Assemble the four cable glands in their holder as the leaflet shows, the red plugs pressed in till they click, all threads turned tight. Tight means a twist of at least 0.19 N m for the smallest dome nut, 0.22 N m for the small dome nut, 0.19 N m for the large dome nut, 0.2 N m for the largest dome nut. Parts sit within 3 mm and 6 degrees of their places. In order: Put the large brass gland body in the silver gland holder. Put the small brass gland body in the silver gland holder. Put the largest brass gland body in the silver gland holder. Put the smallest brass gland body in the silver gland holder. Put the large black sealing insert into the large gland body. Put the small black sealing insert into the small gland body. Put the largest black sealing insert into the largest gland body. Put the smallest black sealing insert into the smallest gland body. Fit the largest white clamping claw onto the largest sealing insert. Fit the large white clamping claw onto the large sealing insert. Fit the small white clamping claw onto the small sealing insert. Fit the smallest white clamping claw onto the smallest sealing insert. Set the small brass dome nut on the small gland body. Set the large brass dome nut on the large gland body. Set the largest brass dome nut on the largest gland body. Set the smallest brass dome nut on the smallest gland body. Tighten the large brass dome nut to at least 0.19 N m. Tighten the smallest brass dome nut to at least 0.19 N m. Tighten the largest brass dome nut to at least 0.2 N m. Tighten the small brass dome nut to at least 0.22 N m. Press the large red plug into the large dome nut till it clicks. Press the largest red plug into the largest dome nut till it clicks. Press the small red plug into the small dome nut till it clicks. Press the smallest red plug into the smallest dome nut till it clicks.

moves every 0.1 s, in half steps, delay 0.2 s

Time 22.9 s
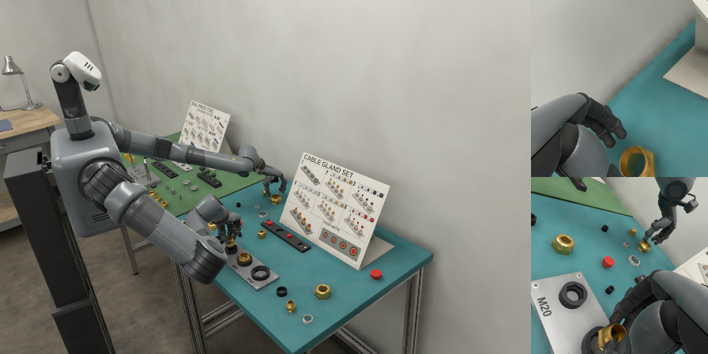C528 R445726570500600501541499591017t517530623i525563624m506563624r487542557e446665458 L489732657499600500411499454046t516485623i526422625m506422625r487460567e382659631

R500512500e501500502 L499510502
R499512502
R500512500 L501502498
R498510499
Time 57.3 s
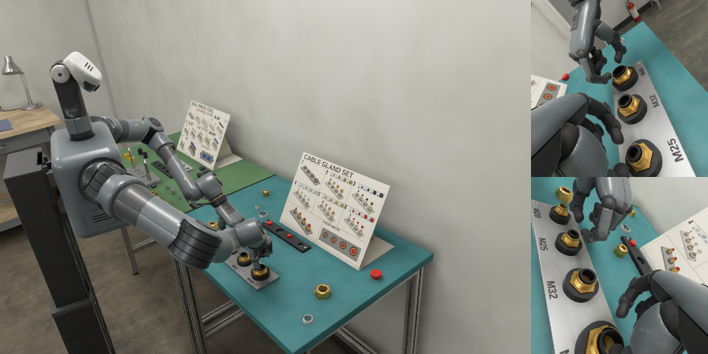C528 R472729537500600500521500598020t517521608i526569609m506544571r487541563e449637438 L448730573499600500422499563014t517476607i526435609m506456571r487460563e371643645

R472496584500482500500r500500502 L537498581500490500500m500500501
R473498582500484500500 L538500579501492498500m500500501r500500501
R473500580500484500500 L536502579501492498500
R473502582502482501500e523510575 L536504579500490500500
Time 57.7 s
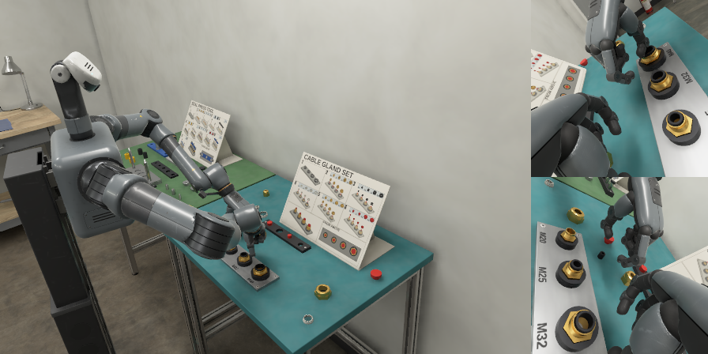C528 R467726554500600500507500600023t517519608i526573609m506544575r487541566e455640449 L455728590499600500418499557028t517484608i527423609m506456574r487460566e371636647

R473504582502482501500e521506581 L537506581500490500500
R475504582500482500500 L538510579502492501500e536466489
R475506582500482500500 L536512579502492501500e542470485
R473508580502482499500 L536510579500490500500
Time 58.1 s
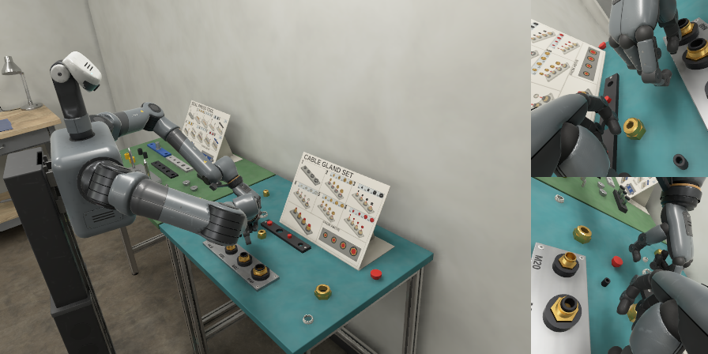C528 R461727572499600500494500600023t517519608i526573609m506544575r487541567e460643466 L463729607499600500414500551029t517484608i527423609m506456575r487460567e375630647

R474510578502484499500 L535512576500490500500
R476510570502484501500 L529514566500490500500
R480508555500486500500 L520512553502492501500
R487506538501488498500 L514508537502494501500
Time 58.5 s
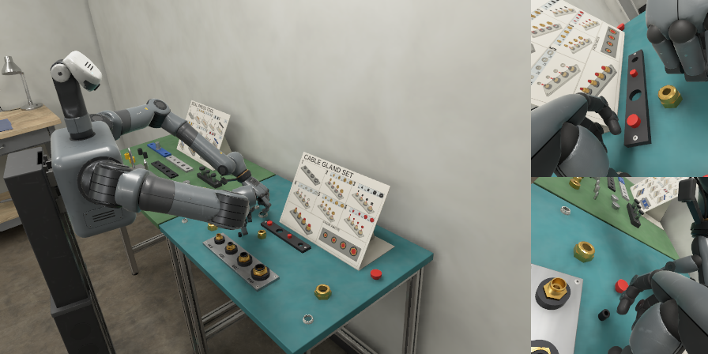C528 R455729589500600500481500598023t517519608i526573609m506544575r487541567e462644484 L471732624499600500411499545029t517484608i527423609m506456575r487460567e381628644

R495504519 L509504519
hold
hold
hold
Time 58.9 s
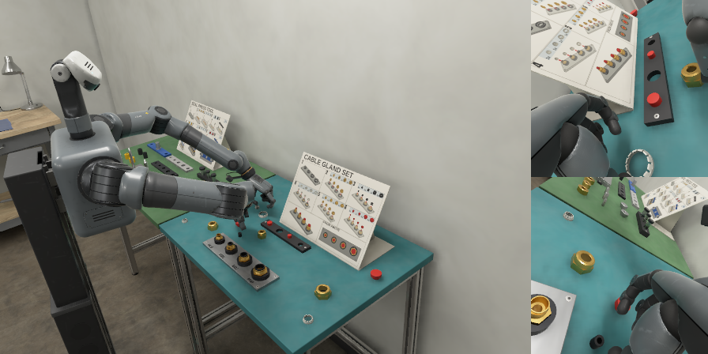C528 R452731598500600500472500596023t517519608i526573609m506544575r487541567e460644494 L475734633499600500409499541029t517484608i527423609m506456575r487460567e382633643

R499522498t501503500i500497500
R499542498t501505500i500495500
R499544498t500505500
R496536499i500495500
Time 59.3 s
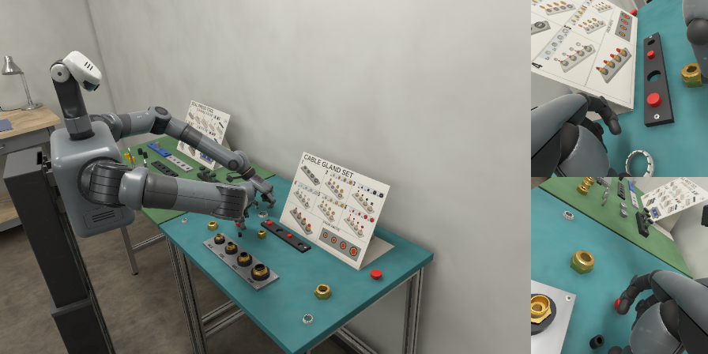C528 R452732598500600500473500596022t517520608i526572609m506544575r487541567e460646494 L475734633499600501409499541029t517484608i527423609m506456575r487460567e382633643

R499526498i500496500
R499518498t500502500
R500510500t500502500
R500506500t500499500
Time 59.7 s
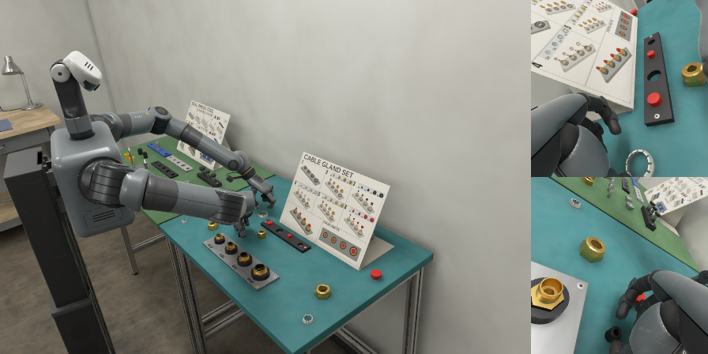C528 R452741598500600500473500596013t517525608i526566609m506544575r487541567e457650496 L475734633499600501409499541029t517484608i527423609m506456575r487460567e382633643

Rt500500499i500498499m500500499r500500499
Rt500501500i500499500m500500501r500499500
Rt500502500i500499500m500500499r500500499
Ri500499500m500500498r500500498
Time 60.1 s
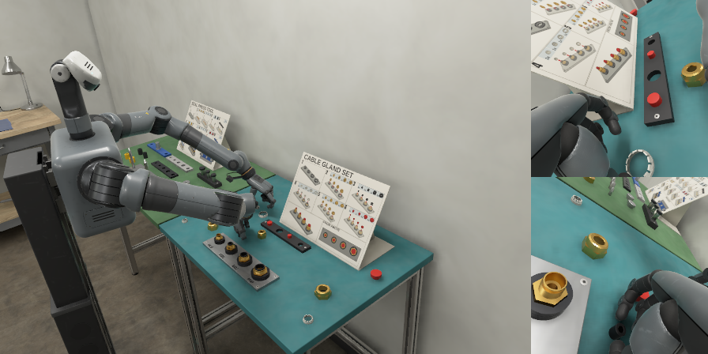C528 R452742598500600500473500596011t517526608i526564609m506544575r487540566e457651496 L475734633499600501409499541029t517484608i527423609m506456575r487460567e382633643

Rt500504500i500498500m500501500r500500501
Rt500505500i500496500m500500501r500500501
Ri500496500
Rt500503500i500495500
Ri500495500
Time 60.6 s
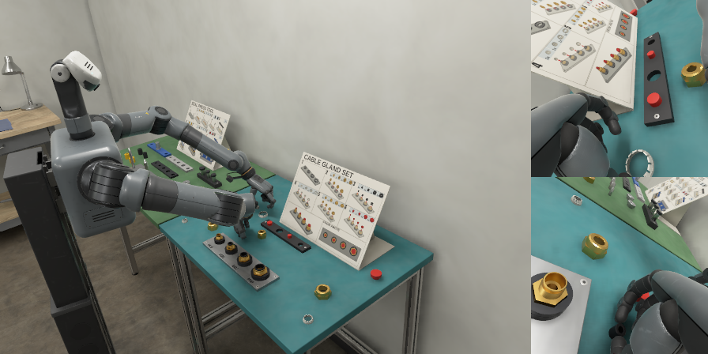C528 R452742598500600500473500596006t517530608i525561609m506544574r487540566e457651496 L475734633499600501409499541029t517484608i527423609m506456575r487460567e382633643

Rt500498500i500499500
Rt500499499i500500499m500500499r500500499
R500498500t501502499i500498499m500500497r500500498
R500496500r500500497
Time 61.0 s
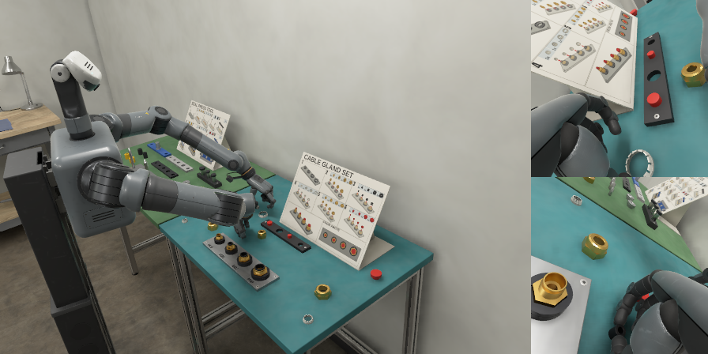C528 R452742598500600500473500596004t517530608i525558609m506544575r487540566e457651496 L475734633499600501409499541029t517484608i527423609m506456575r487460567e382633643

R500490500m500500498
R500484500
R497472497500498500500m500500499
R491460495t500502499
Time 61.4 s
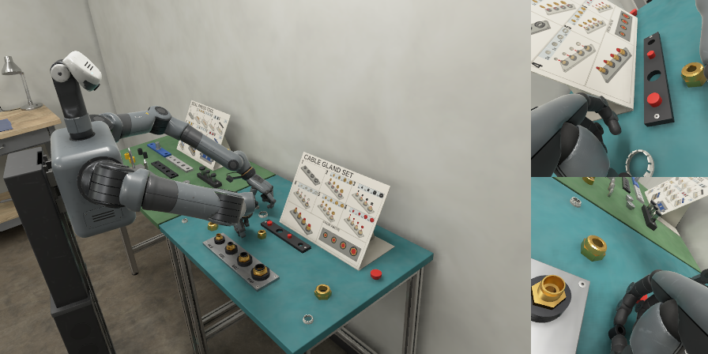C528 R452740598500600501473500596003t517531608i525557609m506544572r487540563e458650496 L475734633499600501409499541029t517484608i527423609m506456575r487460567e382633643

R480454490500496500500e516474482
R469454483500496500500e515474475
R460462478500496500500
R455468477499496502500
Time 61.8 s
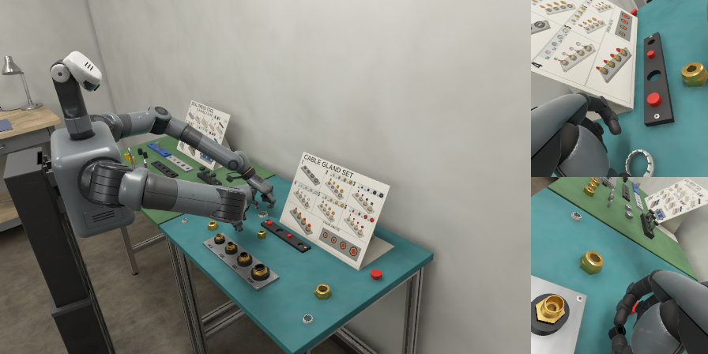C528 R449732596500600501470499596003t517531607i525557609m506544571r487540563e460646493 L475734633499600501409499541029t517484608i527423609m506456575r487460567e382633643

R449476475499494502500
R449482475
R456490477500496500500
R468498483
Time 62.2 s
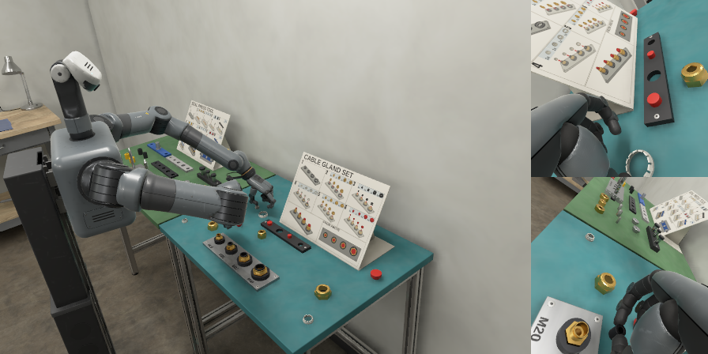C528 R438725591500600501467499594003t517532607i525557609m506544571r487540563e461644487 L475734633499600501409499541029t517484608i527423609m506456575r487460567e382633643

R482502491
hold
hold
R500500500
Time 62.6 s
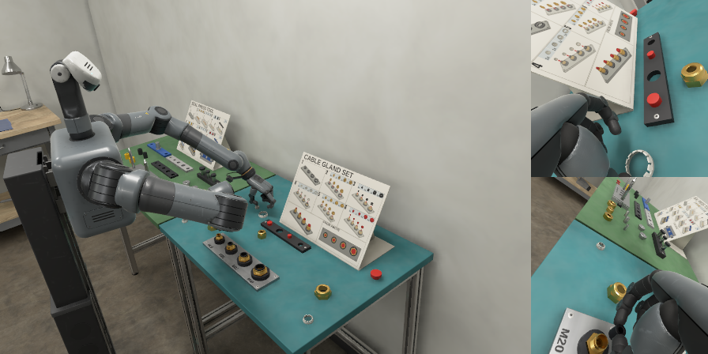C528 R433725588500600501466499594003t517532607i525557609m506544571r487540563e461646483 L475734633499600501409499541029t517484608i527423609m506456575r487460567e382633643

R500502500 L500504500
R501512498 L500520500
R499524498499500502500 L500540500
R501526498501500502500 L499544502
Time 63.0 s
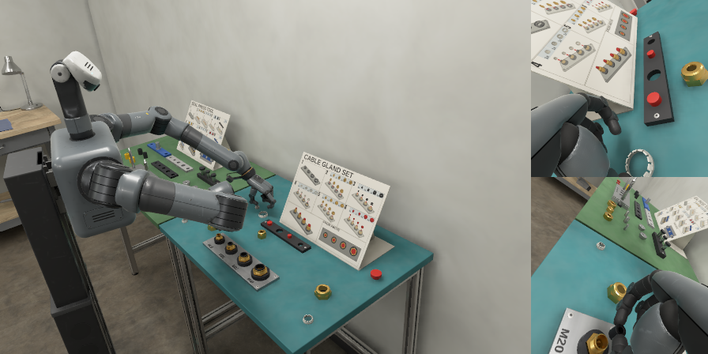C528 R433725588500600501466499594003t517532607i525557609m506544571r487540563e461646483 L475735633499600501409499541029t517484608i527423609m506456575r487460567e382634643

R500522500501500502500 L499538502
R501516498 L500524500
R498512499 L500516500
R498508499 L500508500
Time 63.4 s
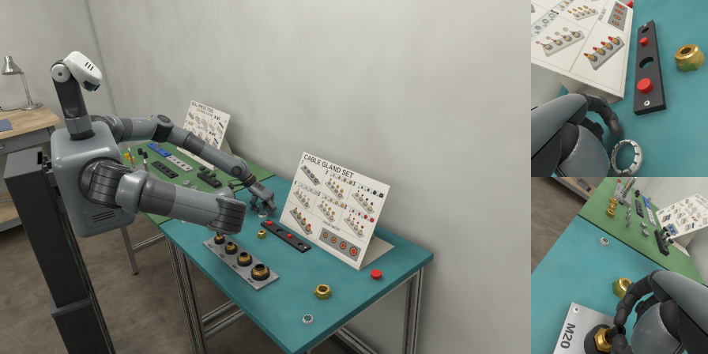C528 R433730588498600501466499594003t517532607i525557609m506544571r487540563e460649483 L475743633499600501409499542029t517484608i527423609m506456575r487460567e383641640

R500508500 L500506500
R500508500
R500508500
Li500500501
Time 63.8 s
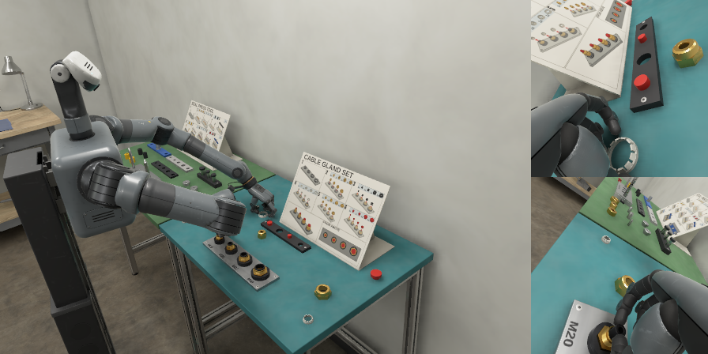C528 R433732588498600501466498594003t517532607i525557609m506544571r487540563e459650484 L475745633499600501409499542029t517484608i527423608m506456575r487460567e383643639

hold
hold
Rt500500501 Lt500495500i499505500
Rt500499500i500499500
Ri500501500
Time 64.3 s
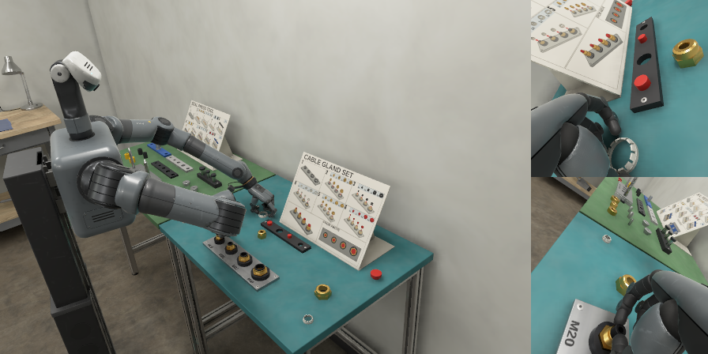C528 R433733588498600501466498594002t517532607i525557609m506544571r487540563e459650484 L475745633499600501409499542028t517484608i527423609m506456575r487460567e383643639

Rt500498500i500502500 Lt500497500i499505500
Rt500497500i500503500
Rt500496500i500504500 Lt500501500i500500501
Rt500491500i501510500m500500502r500500501 Li500501500m500500499r500500499
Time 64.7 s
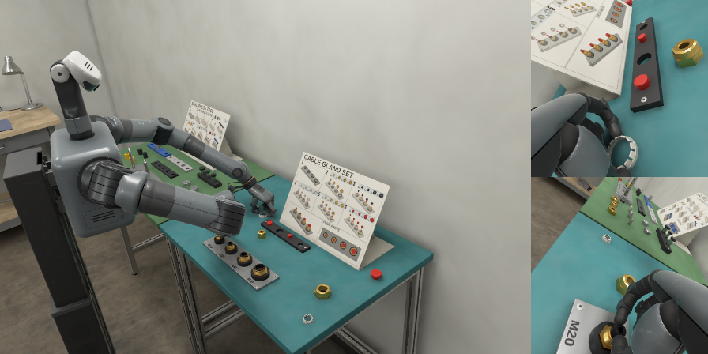C528 R433733588499600501466498594005t517530607i525559609m506544571r487540563e459650484 L475745633499600501409499541021t517480608i526429609m506456575r487460567e383643639

Rt500486501i501513500m500500503r500500502 Lm500500497r500500497
Rt500491501r500500503 Lt501498500i500502500
Rt500498501m500500502 Lm500500497r500500497
Rt500502500i500501500
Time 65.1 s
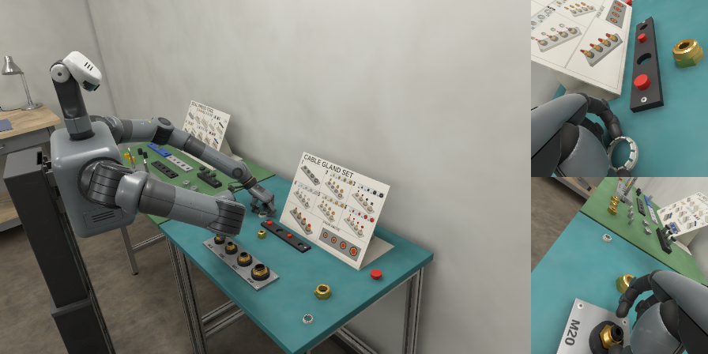C528 R433733588499600501466498594024t517517607i526572609m506544574r487540565e459650484 L475745633499600501409499541021t517481607i526430609m506456572r487460564e383643639

Lt500498500r500499499
R503492497 L500498500
R506482493500504500500 L500492500e503484503
R514476479500510500500 L499480496
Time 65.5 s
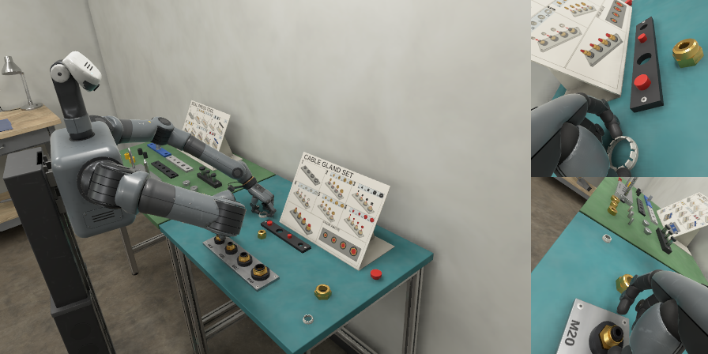C528 R433732587499600501466498594023t517519607i526573609m506544575r487540566e459650483 L475745633499600501409499541020t517479608i526430609m506456570r487459563e383643639

R526480459500514500500 L499464487500502500500t500498499i500503499
R539484442500516500500 L500456471500506500500
R549490429499516502500 L499454450500508500500
R556492420500514500500e500466425 L500460434500508500500
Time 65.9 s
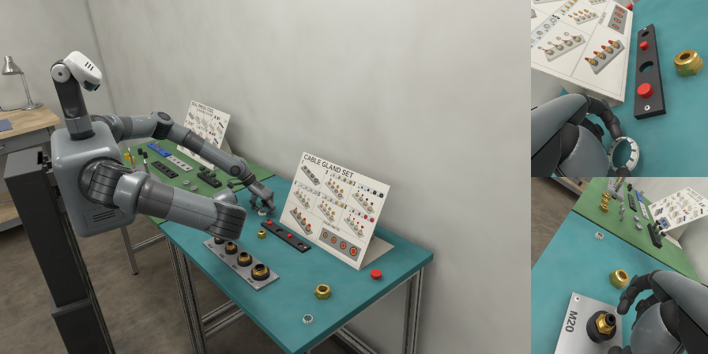C528 R437728581499600501474498596023t517519607i526573609m506544575r487540566e460649477 L475739632499600501409499542020t517479608i526430609m506456570r487459563e383638641

R558496419500514500500 L500468427500508500500
R558498419500516500500 L498474425500508500500e523456492
R558498419498516501500 L497478422500508500500e519468491
R559498417498516501500 L496480418498508499500e510490494
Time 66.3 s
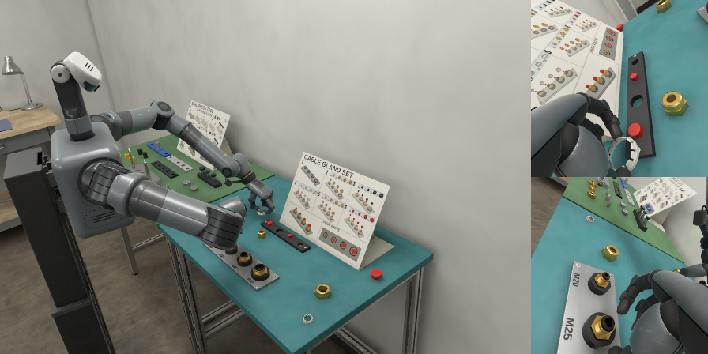C528 R449727564499600502485498599023t517519607i526573609m506544575r487540566e459643460 L475731617500600501412499548019t517479608i526430609m506456570r487459563e385628642

R556502418500514500500 L496484420498508499500
R556504420500514500500 L497484422498506499500
R558502421498516499500 L499486423500506500500
R558502419498516499500 L499488421500508500500
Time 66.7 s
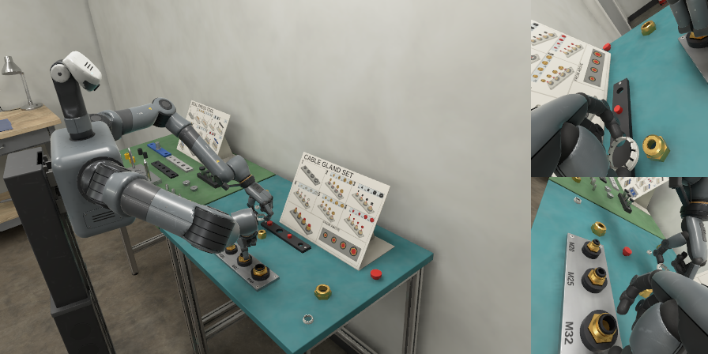C528 R462727546499600502497498600023t517519607i526573609m506544575r487540566e455635446 L474727600500600501415499553019t517479608i526430609m506456570r487459563e388625640

R556504418498514499500 L500490419500508500500
R558504419498514499500 L500492419498508499500
R558504419500516500500 L497492420498508499500
R558506421500516500500 L497492422500508500500
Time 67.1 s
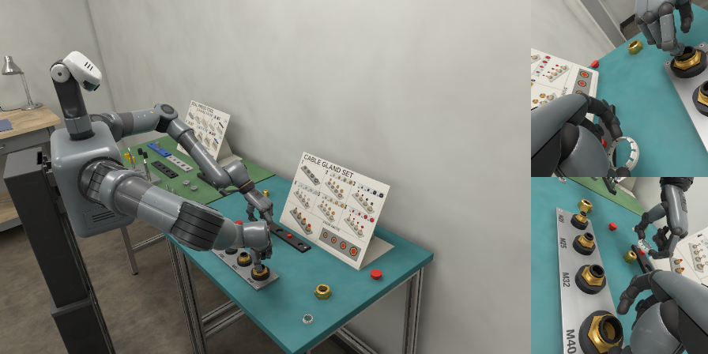C528 R476728526499600501509499600023t517519607i526573609m506544575r487540566e451624437 L474725580500600501419499558019t517479608i526430609m506456570r487459563e390632638

R560506419498516499500 L497494420500508500500e528514473
R561506417498516499500 L498496418500508500500e531512469
R556506418500514500500 L499498421500508500500
R556506418499514502500 L500498419500508500500
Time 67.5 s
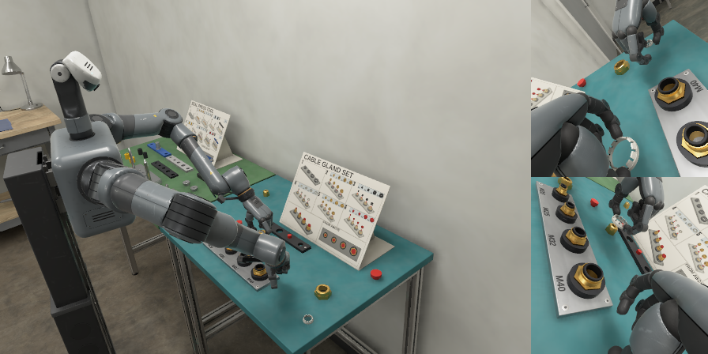C528 R488729511500600501520499598023t517519607i526573609m506544575r487540566e449619434 L474723565500600501422499562019t517479608i526430609m506456570r487459563e394634634

R556508418498514501500 L498498418498508499500
R552510425498514499500 L497502422498508499500
R547508434498516499500 L498504425500508500500
R538508444500514500500e500506500 L500504434500508500500
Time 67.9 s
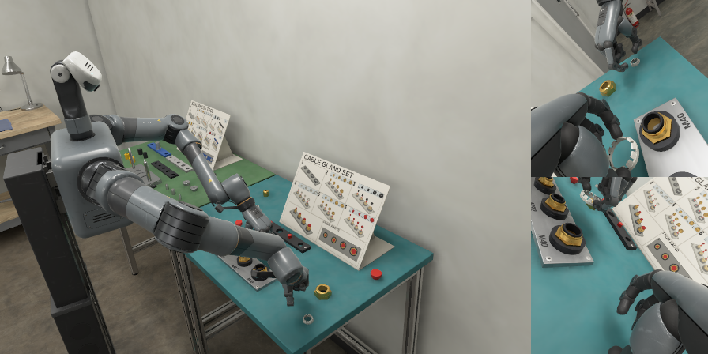C528 R500731493499600501531500595023t517519607i526573609m506544575r487540566e445621430 L473723547500600500426499567019t517479608i526430609m506456570r487459563e400638626

R528506458500512500500e500502500 L499504450500506500500
R519504476 L498504470
R507502490498504499500 L499502489
R500498500
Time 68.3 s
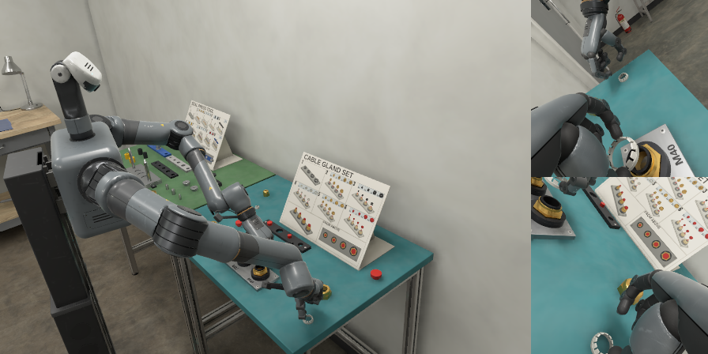C528 R508732482499600501540500592023t517519607i526573609m506544575r487540566e444623429 L473724534499600501429499571019t517479608i526430609m506456570r487459563e406641618

hold
hold
hold
R502522501 L500514500501500498500
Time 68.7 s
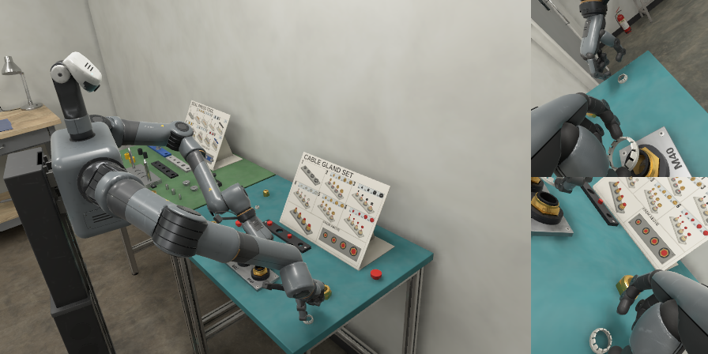C528 R508732482500600500541500591023t517519607i526573609m506544575r487540566e444623429 L473724534499600501429499571019t517479608i526430609m506456570r487459563e406642617

R503544503 L499528502501500496500
R501548502 L499532502
R501538502 L501526502499500498500
R501526502 L502518501
